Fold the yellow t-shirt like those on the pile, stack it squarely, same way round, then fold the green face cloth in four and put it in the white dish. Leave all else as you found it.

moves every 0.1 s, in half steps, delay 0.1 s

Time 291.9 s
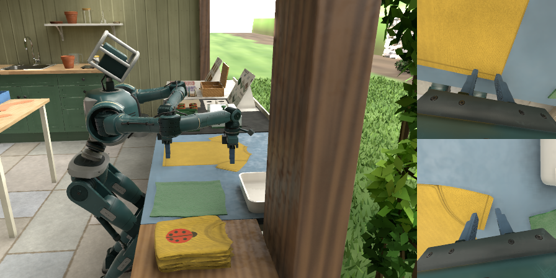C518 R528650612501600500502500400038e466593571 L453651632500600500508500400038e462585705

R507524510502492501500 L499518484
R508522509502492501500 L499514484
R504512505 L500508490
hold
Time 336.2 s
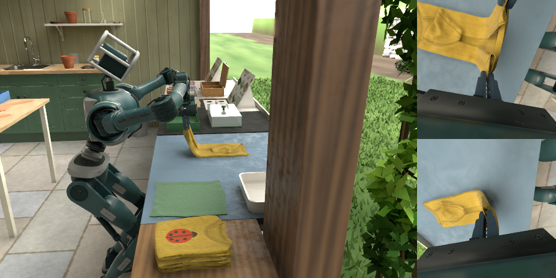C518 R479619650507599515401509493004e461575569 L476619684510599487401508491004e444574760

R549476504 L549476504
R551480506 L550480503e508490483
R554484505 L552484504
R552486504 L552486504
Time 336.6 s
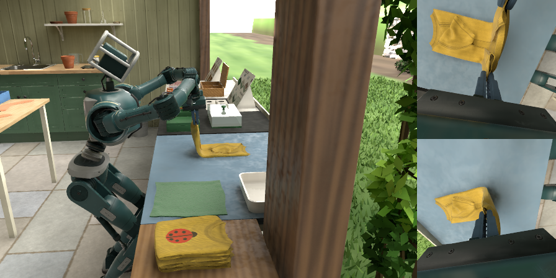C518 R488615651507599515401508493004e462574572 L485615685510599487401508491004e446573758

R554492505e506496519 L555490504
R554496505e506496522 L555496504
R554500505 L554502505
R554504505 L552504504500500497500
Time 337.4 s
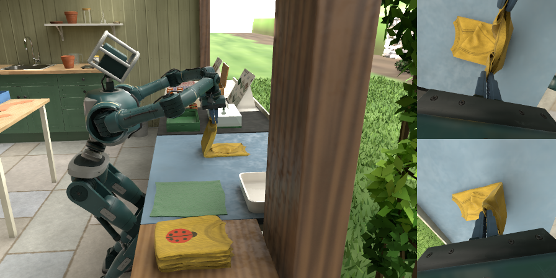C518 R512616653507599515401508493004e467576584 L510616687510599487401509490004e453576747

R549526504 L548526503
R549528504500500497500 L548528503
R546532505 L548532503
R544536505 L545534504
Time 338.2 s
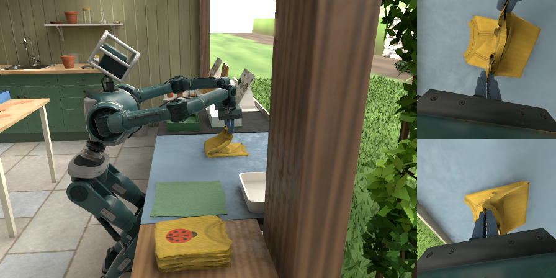C518 R531631654508599514401509493004e471585598 L529631688511599487401509490004e460585734

R534550505 L533550502
R530550503 L532550501
R528552503 L529552502
R526554502501502498500 L526554502e506524472
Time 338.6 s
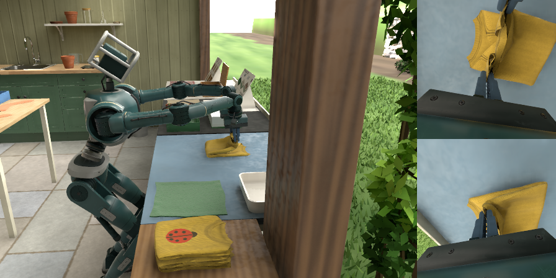C518 R537641655508599514401509493004e472590603 L535641688510599487401509491004e462590729

R523556502 L523554502
R519552502 L519552502
R512532501 L510532500
R504510501 L504510501
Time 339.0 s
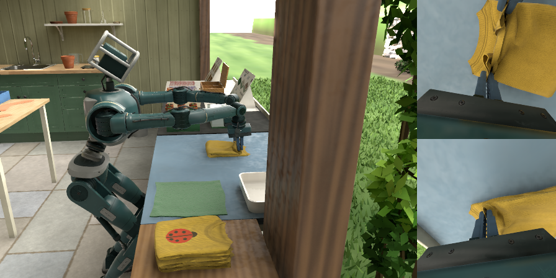C518 R542653656508599515401509494004e471597611 L539653689511599487401510491004e463596722

hold
hold
R503498500501500498510 L501498498498500499510
R503496500500500497514 L501496498500500497514
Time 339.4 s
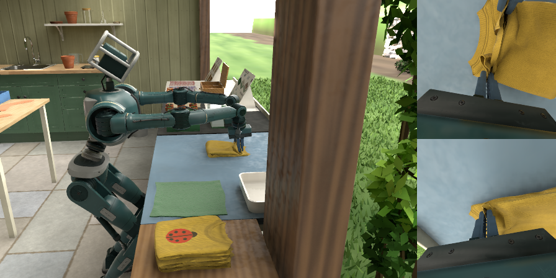C518 R542652656509598515401510494010e471597611 L540652689511599487401510491011e463596722

R503494500500500497500 L502494501
R502494501500500497512 L502494501500500497512
R500488500 L500486500
R497480500 L498478499
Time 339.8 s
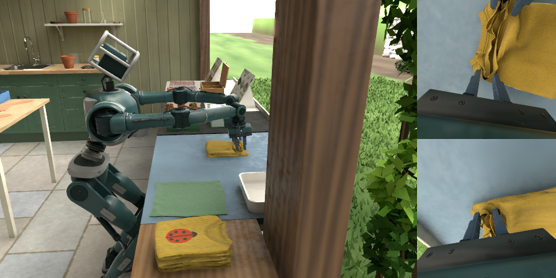C518 R542651656511598515401512494030e472597610 L540651689513598487401512490030e463596724

R497474500 L498474499
R498476499 L497478500
R498486499 L499486502
hold
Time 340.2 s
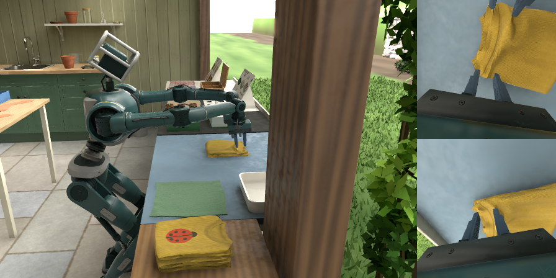C518 R542646655511598515401512494030e472594609 L539646689513598487401512491030e463593725

R500500500
hold
R500498497500498500514 L498500499500498500540
R498488473499488502500 L491490496502488501540
R496476445496478502500 L485480494502478504540
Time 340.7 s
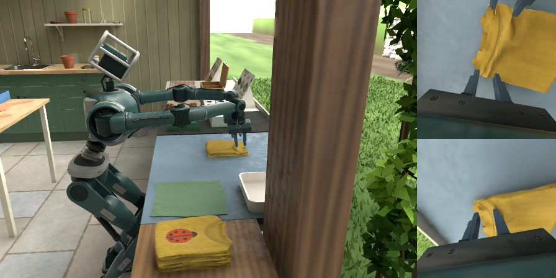C518 R542646655511598515401512493032e472594609 L539646689513598487401512490035e463593725

R493470432496472502500 L483476492502472504540
R491472436496472502500 L482478491502472504540
R490476437496472502500 L482482491502472504540e498480503
R488478439496472502500 L483484490502474504539e498482499
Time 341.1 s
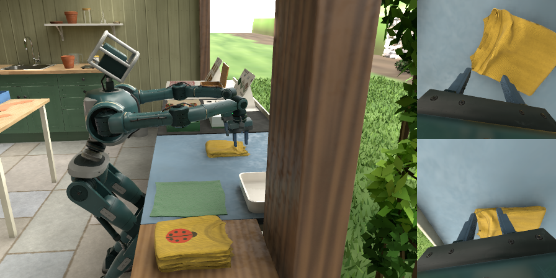C518 R540640641506599513405510472044e471590595 L535641687513599491405509469076e462589727

R488482443493472502500 L484488488502474504500e496486499
R485486444493470502500 L482492487499472504500
R482490444494468501500 L484498485499468504500
R481490446496468499500 L485502484501466506500
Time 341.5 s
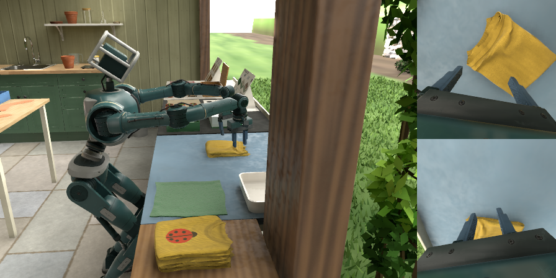C518 R538636630503599511412507454044e470589589 L532639685511599494412507453107e462587726

R476492445496466499500 L484502481502466504500
R473492442496464499500 L484502478502466504500
R470492443496464499500 L484504475499466504500
R468494446497466500500 L486506475499466504500
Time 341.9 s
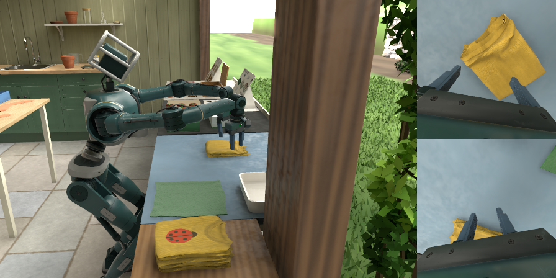C518 R533634617501600508427506432044e467588576 L529639681509600498427505432110e462586724

R466494449497466500500 L486508475499464504500
R468494453496464499500 L486508475501464506500e500496477
R470496457496464499500 L487508478501466506500
R472498464496466499500 L490506480500466503500
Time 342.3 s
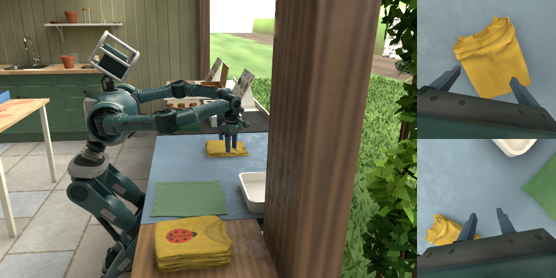C518 R526633606500600505447505415044e462587565 L526640675506600500448503415110e462586720

R476498472496466499500e479490472 L492508484500466503500
R478498479496466499500e484492478 L494510488499466504500
R481498486497466500500 L495514494499466504500
R484500491497468500500 L496516495499468502500
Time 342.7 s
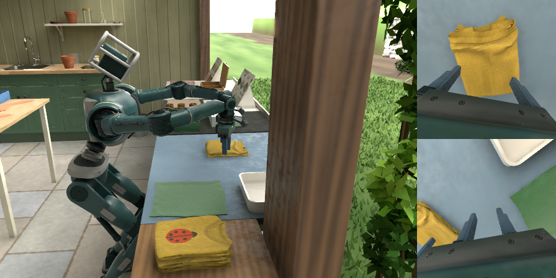C518 R520632600501600502471502404044e458586558 L524642671503600501471502404110e462587716

R488502493497470500500 L498522496499470502500
R488500496498470499500 L500526497499470502500
R490500497500470500500 L500528497499470502500
R494500498499472502500 L498528499499472502500
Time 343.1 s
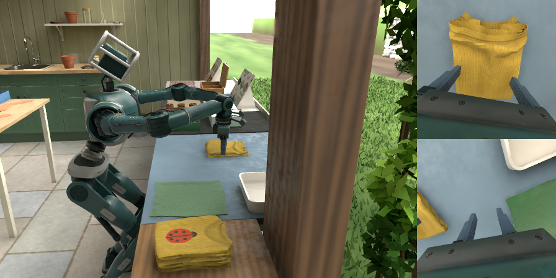C518 R517632598500600501497501400044e456587555 L523647670501600501498501400110e463590715

R496500499499482502500 L500518500499482502500
L500506500
hold
hold
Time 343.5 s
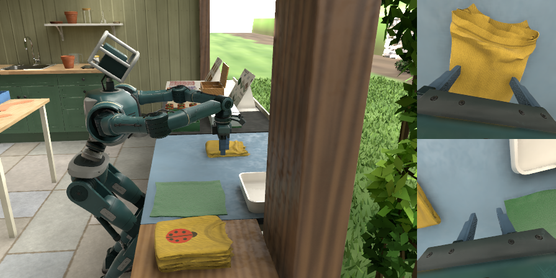C518 R516632598500600500508500400044e456587555 L523651670500600501509501400110e463592715

L500510500
L500520500
L500524503
L500522503e500506503
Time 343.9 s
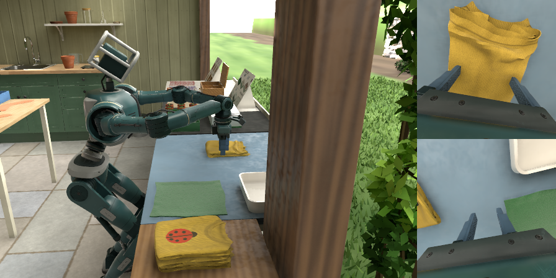C518 R516632598500600500508500400044e456587555 L523653670500600501508501400110e463593715

L502516501e499502502
L500510500
L500510500
L500510500
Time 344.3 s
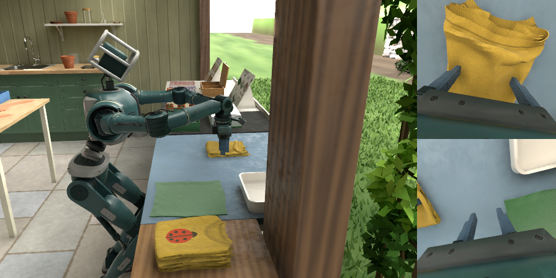C518 R516632598500600500508500400044e456586555 L523656670500600500508500400110e463594715

hold
hold
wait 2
L499504502500502500500
L492504504500510500500
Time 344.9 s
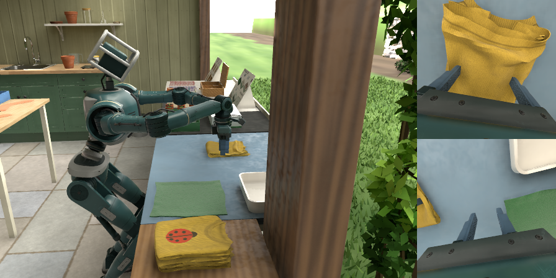C518 R516632598500600500508500400044e456587555 L523657670500600500508500400110e463594715

L485504506500520500500
L481504508500526500500
L480504510500528500500
L480504510502528501500
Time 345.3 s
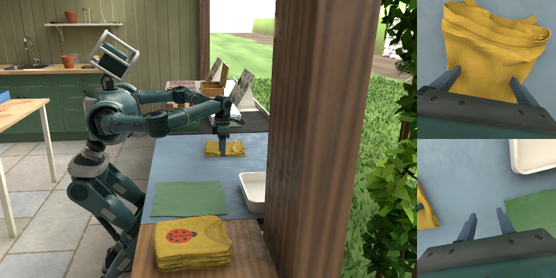C518 R516632598500600500508500400044e456587555 L520657672501600500491500400110e463594721

L480504510502526501500e498490519
L481504508502526501500
L480504510500526503500
L478504509500528503500
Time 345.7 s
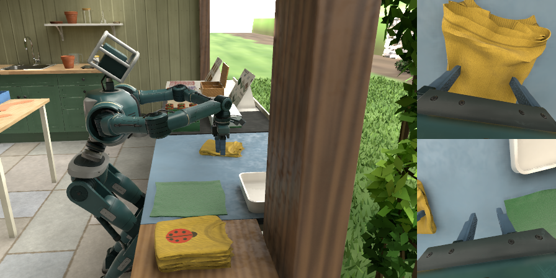C518 R516632598500600500508500400044e456587555 L516657673501600500472500404110e462592726

L481504508500526500500
L488504506500516500500
hold
L497504500
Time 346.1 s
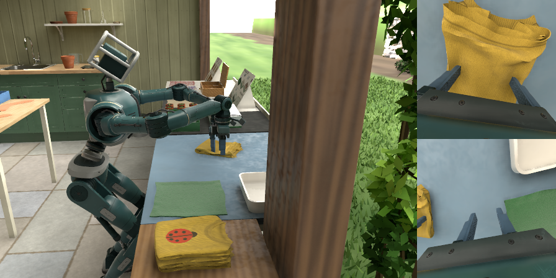C518 R516632598500600500508500400044e456587555 L513657674501600500461500408110e462592729

hold
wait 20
L490504497502516501500
L478504493502532501500
L473504492502538501500
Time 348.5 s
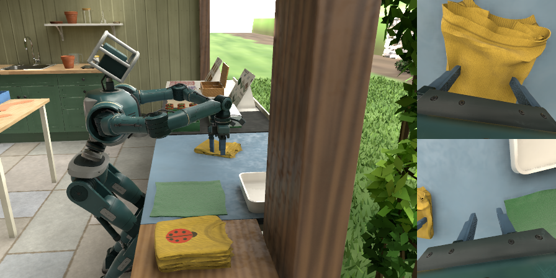C518 R516632598500600500508500400044e456587555 L512657674501600500454501411110e462592729

L473504492500538500500
L473506492499538502500
L473506492500540503500e498494506
L473504492502540501500e499496504
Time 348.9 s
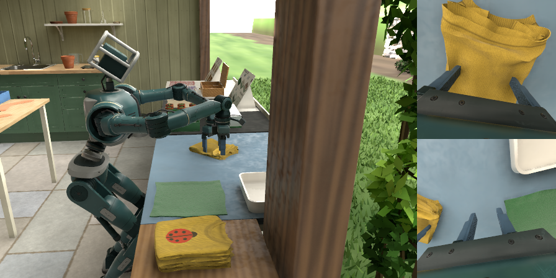C518 R516632598500600500508500400044e456587555 L506657672501600500431500428110e461592732

L474504491502538501500e498500506
L475506494502538501500e499500504
L475504494502540501500
L473504492502540501500
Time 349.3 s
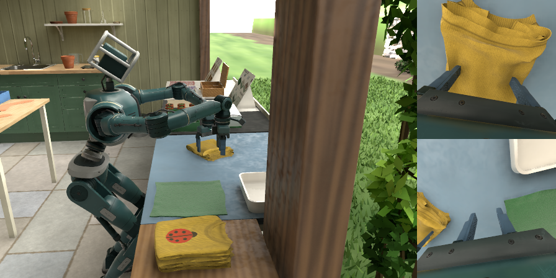C518 R516632598500600500508500400044e456587555 L501657670501600500412501453110e461591733

L473506492500538500500
L473506492500538500500
L473506492502540501500
L473504492502540501500
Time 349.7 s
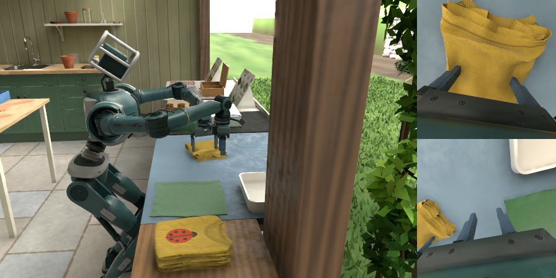C518 R516632598500600500508500400044e456587555 L496657669501600500403501476110e461591734

L476504492500540503500
L485506496500542503500e499496502
L493506500502544501500e499498502
L497504500500546500500
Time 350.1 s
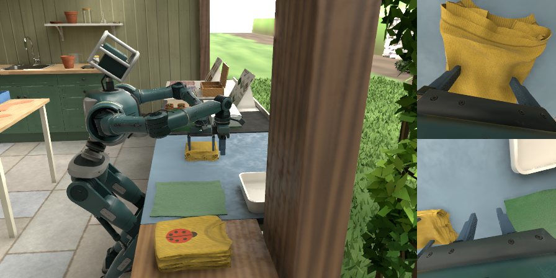C518 R516632598500600500508500400044e456587555 L492657668500600500400500505110e461591735

L500506500500546500500
L500506500502546501500
L500504500502548501500
L499504502500548500500
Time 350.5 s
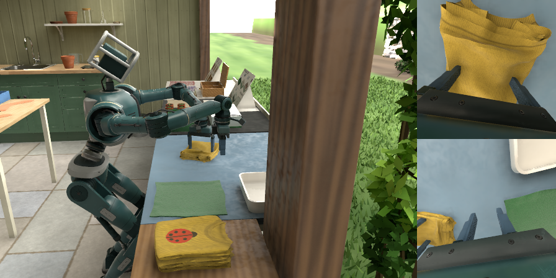C518 R516632598500600500508500400044e456587555 L492657667500600500408500538110e461592735

L499506502500546500500e500498500
L500506500502546501500
L500504500502546501500
L499506502500546500500
